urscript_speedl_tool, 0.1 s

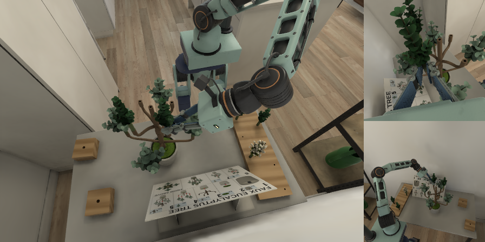R -50 434 240, -79 61 3, 4 0 100, 12. Base. Camera 843, -3 86 51, 100 3 0

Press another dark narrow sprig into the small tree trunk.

speedl(in_tool([0.000, 0.000, 0.000, 0.00, 0.00, 0.00]), a=5)
rq_move(255)
set_base([0.000, 0.000, 0.00])
